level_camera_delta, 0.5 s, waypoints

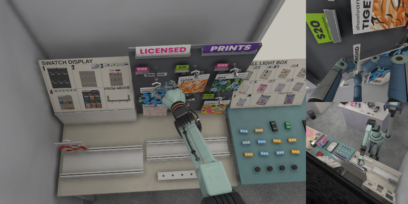R 55 959 525, -27 37 89, -46 76 -46, 21, tips 0 15 130, 17 11 108, -16 12 107. Base. Camera 1425, 0 91 41, 100 0 0

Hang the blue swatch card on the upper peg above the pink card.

R501500512500501500498t500498501i500499500m500498501 B500500500
